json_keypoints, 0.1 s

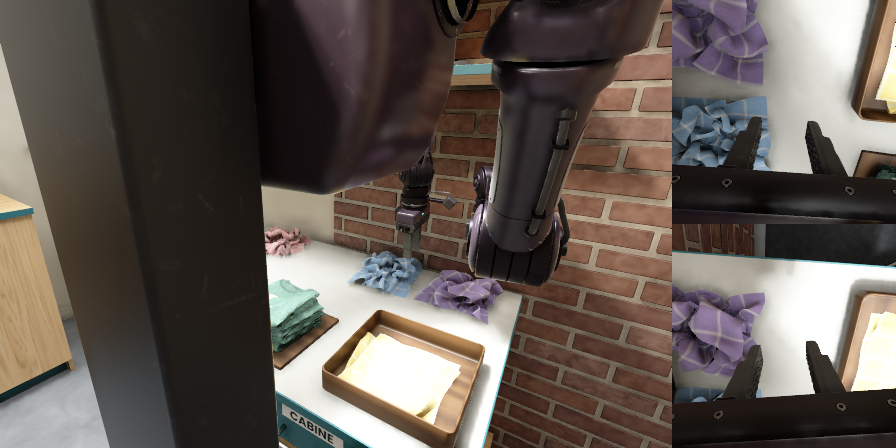R 572 -97 181, 9 0 -100, -98 -16 -9, 42. L 580 79 180, 9 0 -100, -100 1 -9, 43. Base. Camera -231 -209 530, 79 52 -32, 55 -83 1
{"right": {"points": [561.8, -96.9, 300.3, 603.2, -91.8, 183.5, 541.7, -101.8, 178.1]}, "left": {"points": [569.6, 80.0, 299.9, 549.0, 79.9, 177.5, 611.8, 79.1, 183.2]}, "base": [0.0, 0.0, 0.000]}

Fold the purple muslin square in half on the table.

{"right": {"points": [560.7, -96.6, 300.9, 601.9, -91.5, 184.1, 540.5, -101.5, 178.7]}, "left": {"points": [568.1, 79.9, 300.8, 547.4, 79.8, 178.5, 610.2, 79.0, 184.1]}, "base": [16.8, -4.1, -0.002]}
